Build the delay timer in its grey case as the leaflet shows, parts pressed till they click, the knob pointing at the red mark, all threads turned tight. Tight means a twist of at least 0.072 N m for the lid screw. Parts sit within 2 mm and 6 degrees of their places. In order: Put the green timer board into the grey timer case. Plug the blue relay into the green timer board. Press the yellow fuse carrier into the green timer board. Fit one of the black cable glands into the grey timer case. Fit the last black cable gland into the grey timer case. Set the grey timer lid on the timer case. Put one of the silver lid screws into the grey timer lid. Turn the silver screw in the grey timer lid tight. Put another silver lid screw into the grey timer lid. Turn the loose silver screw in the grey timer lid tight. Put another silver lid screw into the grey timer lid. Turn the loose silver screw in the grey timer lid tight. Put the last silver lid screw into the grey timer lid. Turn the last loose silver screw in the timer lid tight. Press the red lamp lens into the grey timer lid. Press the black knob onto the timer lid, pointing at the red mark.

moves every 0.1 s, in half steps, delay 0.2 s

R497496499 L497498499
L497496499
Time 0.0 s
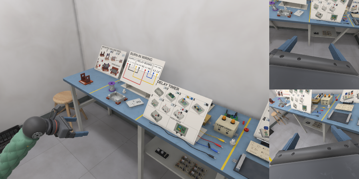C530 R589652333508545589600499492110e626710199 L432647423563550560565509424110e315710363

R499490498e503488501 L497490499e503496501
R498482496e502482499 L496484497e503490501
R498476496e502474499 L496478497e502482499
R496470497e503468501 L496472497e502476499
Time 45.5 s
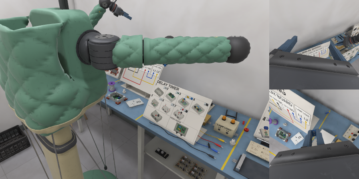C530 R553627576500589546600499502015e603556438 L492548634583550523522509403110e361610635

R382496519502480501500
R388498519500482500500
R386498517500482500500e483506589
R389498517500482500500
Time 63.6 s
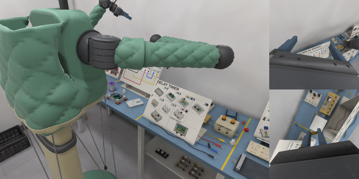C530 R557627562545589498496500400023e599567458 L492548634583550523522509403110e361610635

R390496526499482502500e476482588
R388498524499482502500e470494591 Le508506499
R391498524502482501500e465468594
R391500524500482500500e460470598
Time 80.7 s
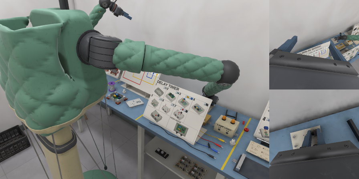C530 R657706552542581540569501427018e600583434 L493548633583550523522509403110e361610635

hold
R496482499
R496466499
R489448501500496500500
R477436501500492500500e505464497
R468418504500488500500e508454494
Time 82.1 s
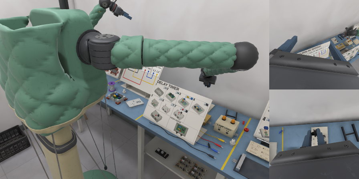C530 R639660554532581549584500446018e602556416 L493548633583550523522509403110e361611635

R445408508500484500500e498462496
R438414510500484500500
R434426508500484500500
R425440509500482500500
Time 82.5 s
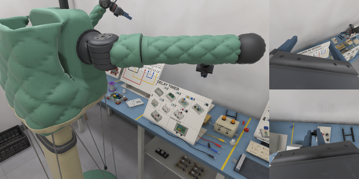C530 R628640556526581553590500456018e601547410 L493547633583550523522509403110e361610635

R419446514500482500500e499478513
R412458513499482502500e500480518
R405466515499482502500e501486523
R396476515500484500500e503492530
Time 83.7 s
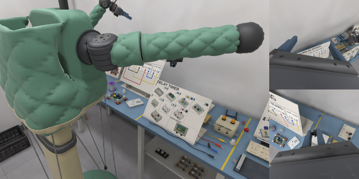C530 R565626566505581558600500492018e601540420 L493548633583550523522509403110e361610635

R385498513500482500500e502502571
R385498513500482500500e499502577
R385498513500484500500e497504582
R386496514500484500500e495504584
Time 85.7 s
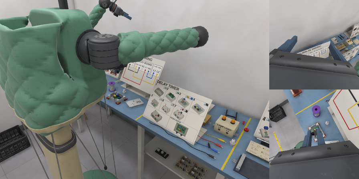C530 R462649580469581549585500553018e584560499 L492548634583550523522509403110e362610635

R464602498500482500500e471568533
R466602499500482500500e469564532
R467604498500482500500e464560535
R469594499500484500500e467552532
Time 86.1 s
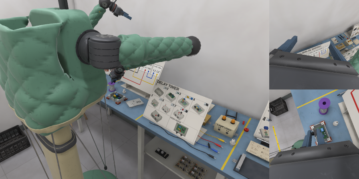C530 R454671580463581545577500564018e578575505 L492548634583550523522509403110e362610635

R474582499501486498500e468548528
R479566497500488500500e477548514
R484550497502492501500e484552500
R489534498502496501500e489540498
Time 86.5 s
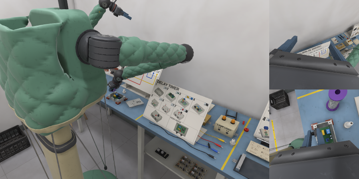C530 R448689581458581540570500571018e572587510 L492548634583550523522509403110e362610635

R491524498e489524504
R496516499e489510509
R494514498e491510508
Re493504508
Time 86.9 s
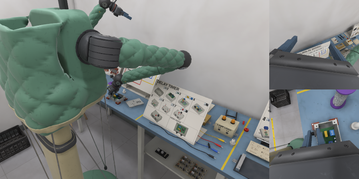C530 R447696581457581540569500573018e571595509 L492548634583550523522509403110e362610635

hold
hold
hold
hold
hold
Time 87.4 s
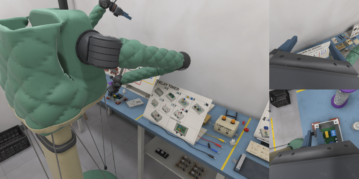C530 R446697581457581540569500573018e570596508 L492548634583550523522509403110e362610635

R501498496
R502498494
hold
hold
R500498497
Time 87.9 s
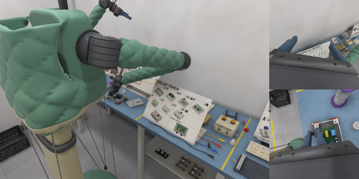C530 R447697581457581540569500573018e571596508 L492548634583550523522509403110e362610635

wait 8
R498504496
R498510496
R498512496
R500510497
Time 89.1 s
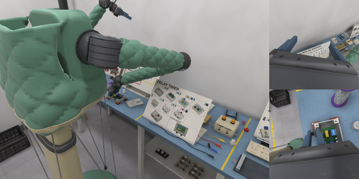C530 R446698581457581540569500573018e570597508 L492548634583550523522509403110e362610635

R500508497
R500506497
hold
hold
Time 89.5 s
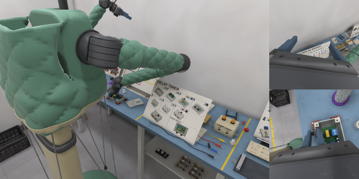C530 R446700581457581540569500573018e570599507 L492548634583550523522509403110e362610635

hold
R500504497
R500512497
R500514497
R501514496e494516498
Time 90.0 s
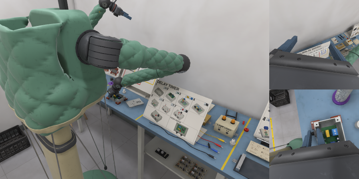C530 R446702581457581540569500573018e570600507 L492548634583550523522509403110e362610635

R501514496e495524490
R500512497e495524490
R500506497e495514496
Re497502503
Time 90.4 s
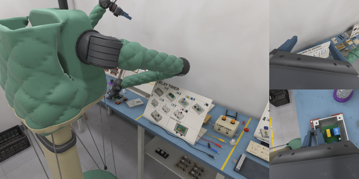C530 R446705581457581540569500573018e569605504 L492548634583550523522509403110e362610635

hold
R500502497498500499500
hold
hold
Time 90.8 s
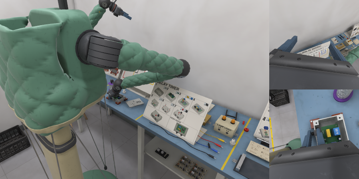C530 R446705581457581540569500573018e569606504 L492548634583550523522509403110e362610635

R500500497
R500498497500500500510
R500498497500500500506
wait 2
R498494496
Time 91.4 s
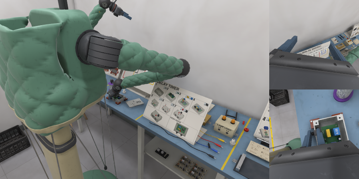C530 R447705581458581540569500573024e569606504 L492548634583550523522509403110e362610635

R498480496
R501462496500502500500
R512438495500506500500
R524418491498510499500e528446493
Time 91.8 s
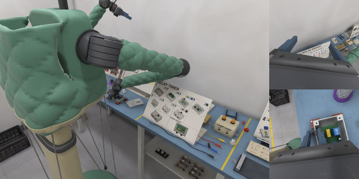C530 R446703581458581540569500573024e570604504 L492548634583550523522509403110e362610635

R535402491498514499500e533434489
R539398489497516497505e536434484
R543394487497518497500e535434478
R545392489498518499500e534428477
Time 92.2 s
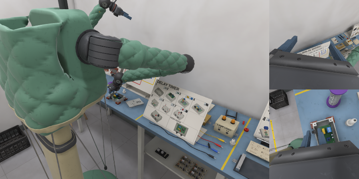C530 R452686579462582543575500567024e577593500 L492548634583550523522509403110e362610635

R543402487498518499500e531430477
R547404488497518497500e531430474
R553414491496518499500e529438467
R559422491496518499500e532436461
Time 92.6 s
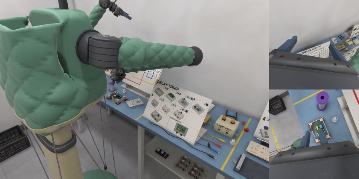C530 R462664577469583546583500556029e585579494 L492548634583550523522509403110e362610635

R570432490498518499500e532438451
R576442489498518499500
R580456491497518497500
R587464492496518499500
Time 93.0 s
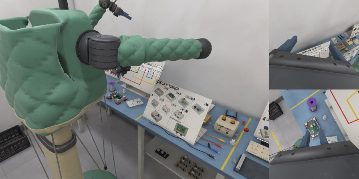C530 R475649576476584548590500545029e591567483 L492548634583550523522509403110e362610635

R597474492496518499500e527462433
R606482495498518499500e525466429 Le503504500
R609492494498518499500e522480426
R610494493496518499500e518484431 Le503500497
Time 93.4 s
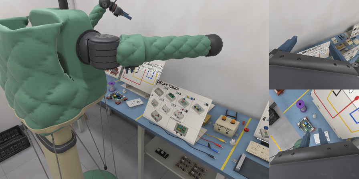C530 R495642575483586548595501532029e597560468 L492548634583550523522509403110e362611635

R614500491496518499500e516486434
R613500493497518500500e513490440
R614494494498518499500e509488441
R617498491497518497500e507490447
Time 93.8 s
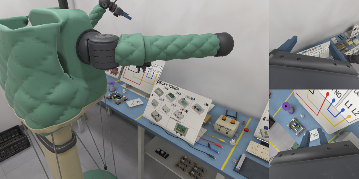C530 R518642574489587548598501520029e601556453 L492548634583550523522509403110e361610635

R610500487496518499500e504490456
R608498486497518500500e505492451
R609496482498520499500e503494454
R609498476497520497500e503498454
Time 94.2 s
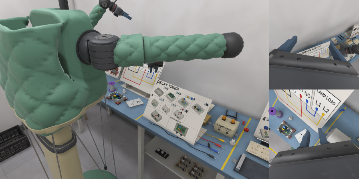C530 R542642573496588547600501507029e602553440 L492548634583550523522509403110e361610635

R604500469496518499500e501498456
R607496466497518500500e500498455
R605498459497518500500e500500449
R601498455497518500500e498500453
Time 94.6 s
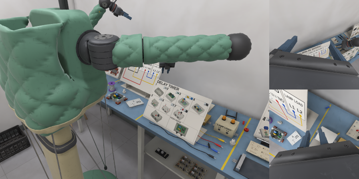C530 R565642568503589545600500493029e603552427 L492547634583550523522509403110e361610635

R600498450497518500500e497500452
R597496447497518500500e496504456
R598500443496520499500e496506454
R597500441496520499500e495502463
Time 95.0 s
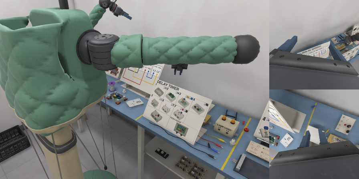C530 R587642558508590543598501480029e602552414 L493548633583550523522509403110e361610635

R594510442497520500500e495506466
R589518448497518500500e496510478
R581528454497518500500e499512492 Le508504499
R573538460496520502500
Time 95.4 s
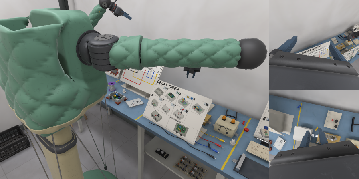C530 R608644546513591539594501466029e600552404 L493547633583550523522509403110e361610635

R563546465496520502500
R553562470497518500500
R545568479497518500500
R539578483497518500500e507528538
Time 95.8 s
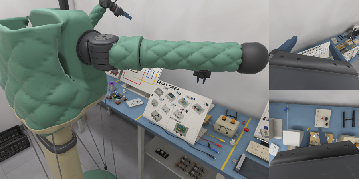C530 R623653538517592534589501453029e600556401 L493548633583550523522509403110e361610635

R533588487497518500500e507532546
R529594488497520500500e508538555
R525596490497518500500e506544553
R522582493497516500500e505542555
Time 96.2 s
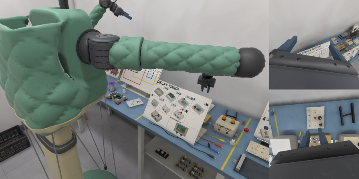C530 R632671535520593530581501442029e601563408 L493547633583550523522509403110e361610635

R518564495497514500500
R511548494500510500500
R505532494
R505522497500502500500
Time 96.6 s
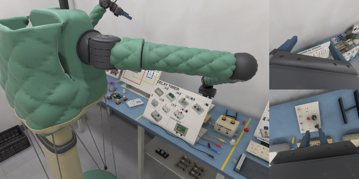C530 R637688533523594525574500433029e601569414 L493548633583550523522509403110e361610635

R504516498
R504512498
R501504498
hold
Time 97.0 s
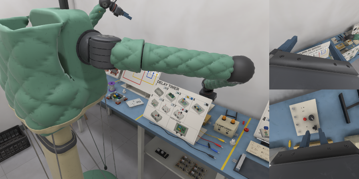C530 R639694533523594525573501432029e601572415 L493547633583550523522509403110e361610635

R496496499
hold
hold
hold
hold
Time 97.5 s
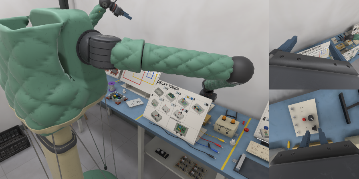C530 R639695533523594525573500432029e601572415 L493547633583550523522509403110e361610635

hold
R497496500
R496496502
hold
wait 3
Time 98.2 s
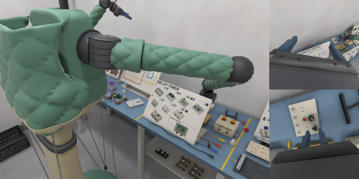C530 R639695533523594525573500432029e601572416 L493548633583550523522509403110e361610635

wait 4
R499508502
R502520504
R503530508498502499500
R505534510e500524545
R503532505501502498500e500520540
R503526503
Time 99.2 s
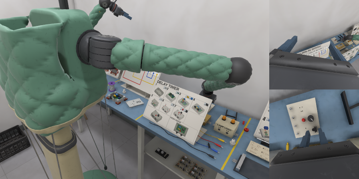C530 R639700535523594525573500432029e601575420 L493547633583550523522509403110e361610635

R499518502
R497512500
R498504499
R498498499
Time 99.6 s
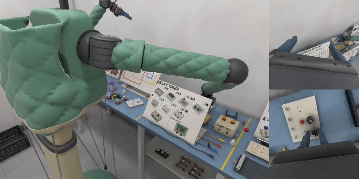C530 R640706535524594525573500431029e601578423 L493548633583550523522509403110e361610635

hold
R498496499500500500471
hold
hold
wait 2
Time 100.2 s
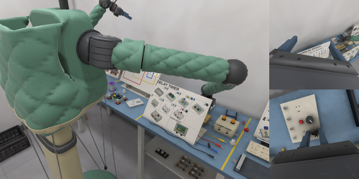C530 R640706535524594525572500431020e601578423 L493548633583550523522509403110e361610635

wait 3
R496484499
R496468499
R490450499500496500500
R480438501500492500500
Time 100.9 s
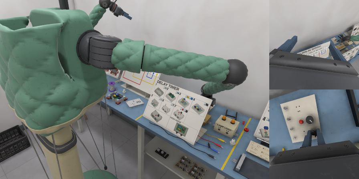C530 R640705535524594525572500431018e601576421 L493548633583550523522509403110e361610635

R468420506500488500500e504466493
R461402508500484500500e503456484
R457394510499482502500e502458483
R455394509499482502500e500462482
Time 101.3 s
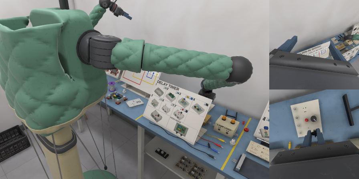C530 R636691536522594527577500436018e601568415 L493547633583550523522509403110e361610635

R454396510500482500500e501462487
R452398509500480500500e501462490
R448404513499480502500
R446408519499480502500
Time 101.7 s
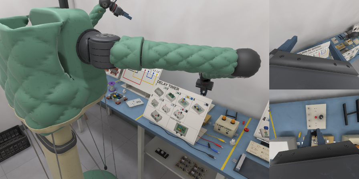C530 R627669538519594530585500447018e601559408 L493548633583550523522509403110e361610635

R439420524500482500500
R434432527500482500500
R428444533500480500500e505480534
R424454537499482502500e507482541
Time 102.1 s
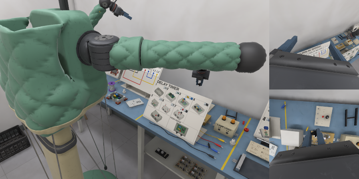C530 R615651542514594532591500459018e601554406 L493547633583550523522509403110e361610635

R418466542500482500500e507488549
R412478545500482500500e507494562
R408488547500482500500e507498565
R407492549500482500500e506502572
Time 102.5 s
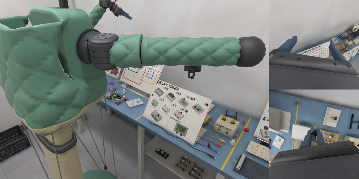C530 R599643550510594533596500472018e602550413 L493548633583550523522509403110e361610635

R402494547500482500500e506500572
R399500539500482500500e503500575
R396496534500482500500
R396496528500482500500
